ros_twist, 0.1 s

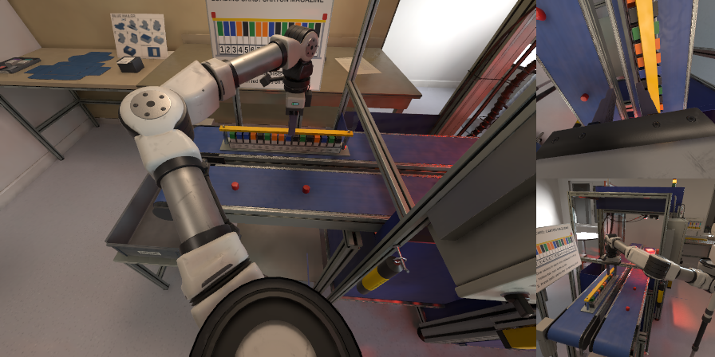R 792 -23 1025, -2 0 -100, 100 1 -2, 36. Base. Camera 248 6 1395, 66 5 -75, 8 -100 0

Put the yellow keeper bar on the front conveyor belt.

twist: {linear: {x: 0.135, y: 0.053, z: -0.048}, angular: {x: 0.00, y: 0.00, z: 0.00}}
gripper: {position: 0.036}
cmd_vel: {linear: {x: 0.000, y: 0.000}, angular: {z: 0.00}}
